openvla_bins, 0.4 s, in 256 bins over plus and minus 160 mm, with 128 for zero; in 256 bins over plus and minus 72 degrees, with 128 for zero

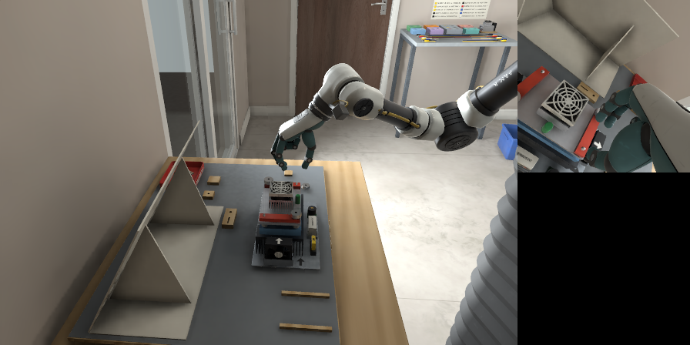R 88 -21 926, 3 86 51, -100 0 4, 35, tips 16 22 124, 23 72 125, 7 72 125, -10 40 66, -21 39 60. Base. Camera 1466, -2 -85 -52

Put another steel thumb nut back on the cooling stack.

106 106 191 129 131 130 92 128 128 128 128 128 128 128 128 128 128 128 128 128 128 128 128 128 128
